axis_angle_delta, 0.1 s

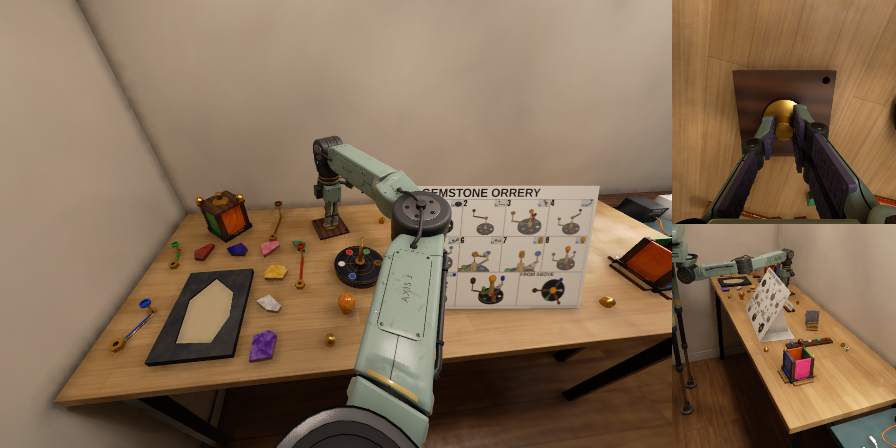R 865 94 40, 0 0 -100, -90 -45 0, 18. Base. Camera 242 9 514, 78 8 -62, 10 -99 0

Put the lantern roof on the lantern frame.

position: -0.4 0.1 3.1; rotation: 0.39 -0.60 0.70 0.1; gripper: 1.1
base: 0.0 0.0 0.0
